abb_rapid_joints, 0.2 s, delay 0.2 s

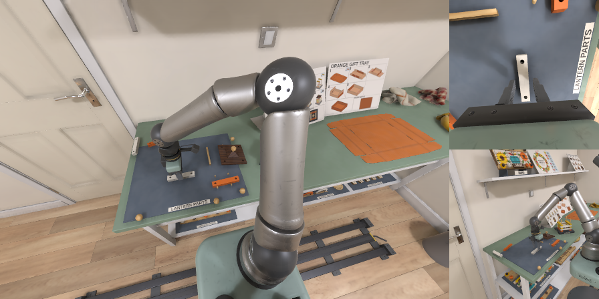R joints 18 28 65 119 -33 53 155, 385 242 41, 0 0 -100, -100 0 0, 37. Torso joints 379. Base. Camera 8 133 588, 64 -15 -75, -22 -98 0
MoveAbsJ [17.8,28.4,64.6,118.8,-32.8,52.9,155.0], vmax, fine, tool0;
g_MoveTo 36.9;
Set_torso [379.4];
Set_base [0.0,0.0,0.0];

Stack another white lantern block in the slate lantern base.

MoveAbsJ [16.1,30.6,62.8,119.9,-35.9,50.7,157.5], vmax, fine, tool0;
Set_torso [380.4];
